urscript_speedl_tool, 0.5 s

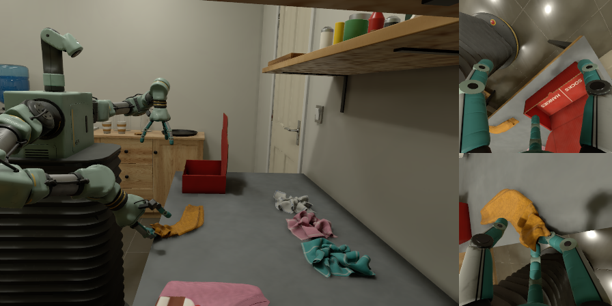R -212 421 869, 49 74 46, -54 67 -50, 40, tips 0 -61 153, 10 6 147, -10 6 147. L -316 244 1450, 0 100 0, 17 0 98, 142, tips 0 82 147, 71 -41 147, -71 -41 147. Base. Camera 443, 1 20 98, 100 -4 0

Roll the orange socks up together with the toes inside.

speedl(in_tool([0.000, 0.000, 0.000, 0.00, 0.00, 0.00]), a=5) # right
rq_move(204) # right
set_thumb([0.000, 0.029, -0.005]) # right
set_index([0.000, 0.000, 0.000]) # right
set_middle([0.000, 0.000, 0.000]) # right
speedl(in_tool([0.000, 0.000, 0.000, 0.00, 0.00, 0.00]), a=5) # left
rq_move(0) # left
set_thumb([0.000, 0.000, 0.000]) # left
set_index([0.000, 0.000, 0.000]) # left
set_middle([0.000, 0.000, 0.000]) # left
set_base([0.000, 0.000, 0.000])
